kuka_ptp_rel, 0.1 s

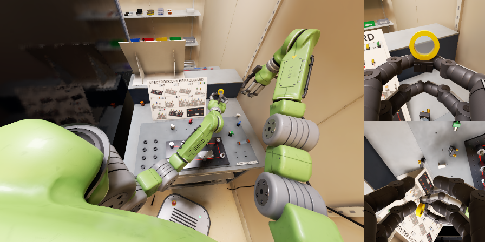R joints -4 56 39 27 140 144 -51, 702 -84 356, 15 29 -95, -98 -7 -18, 22, tips 18 -19 146, 18 19 146, -18 19 147, -18 -19 147. L joints -25 -3 40 76 126 52 -71, 705 40 256, 98 5 -21, 4 -100 -8, 16, tips 18 15 147, 18 -17 147, -18 -5 143, -18 6 143. Torso joints 779. Base. Camera 104 29 758, 56 24 -80, 39 -92 0

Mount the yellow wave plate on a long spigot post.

R: PTP_REL {A1 0.00, A2 0.39, A3 -0.20, A4 -0.20, A5 -0.01, A6 0.01, A7 -0.01}
R: GRIP(21.4)
L: PTP_REL {A1 -2.34, A2 3.73, A3 -4.63, A4 -2.11, A5 -10.36, A6 -1.40, A7 8.61}
L: GRIP(1.3)
